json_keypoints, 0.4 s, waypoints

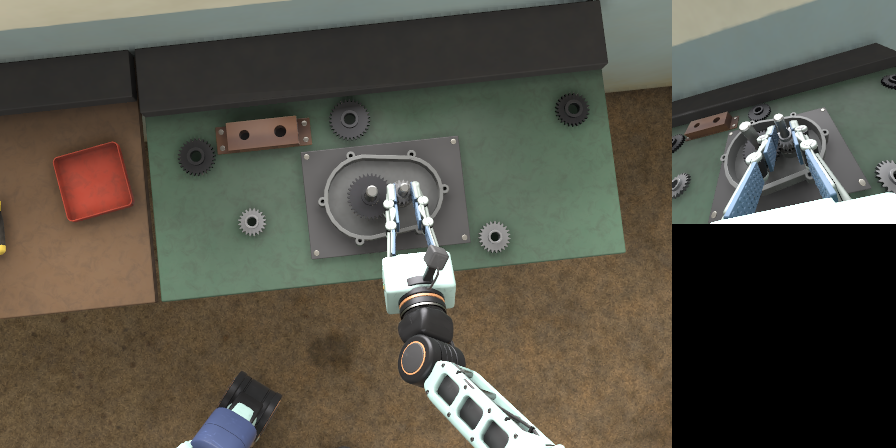R 545 113 78, 64 56 -54, 66 -75 0, 24. Camera 370 102 1427, 6 5 -100, 58 -82 -1
{"arm": {"points": [468.5, 46.7, 142.4, 530.3, 129.9, 78.0, 559.2, 96.8, 77.9]}}

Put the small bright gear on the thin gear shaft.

{"arm": {"points": [468.8, 46.9, 142.3, 526.4, 134.1, 77.1, 562.9, 92.4, 77.0]}}
